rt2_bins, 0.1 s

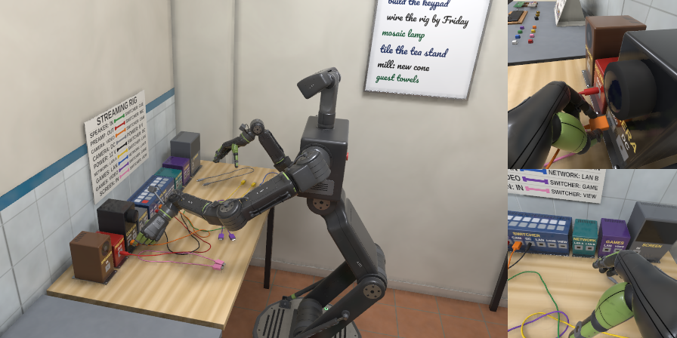R 468 -215 981, 13 46 -88, 95 -30 -2, 96, tips 15 -12 123, 21 106 124, 4 106 125, -13 107 122, -28 104 102. L 671 314 851, 62 3 -79, 4 -100 -1, 5, tips 14 -34 124, 16 -63 125, 6 -45 63, -10 -44 55, -22 -42 50. Base. Camera -30 1621 1826, 18 -89 -42, -98 -21 4

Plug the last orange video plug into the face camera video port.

0 128 128 128 128 128 128 0 128 128 128 128 128 128 128 128 128 128 128 128 128 128 128 129 128 128 127 128 130 255 128 128 128 128 128 128 128 128 128 128 128 128 128 128 128 128 128 128
